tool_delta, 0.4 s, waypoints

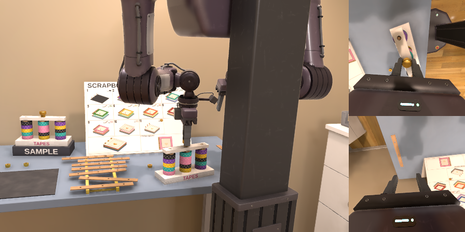R 214 265 1307, -10 91 41, -97 0 -24, 51. L 54 344 1102, 0 100 1, 11 1 -99, 25. Base. Camera 472, 1 23 97, 100 -4 0

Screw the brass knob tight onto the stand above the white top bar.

R499500499 L500500500500500500515 B500500500
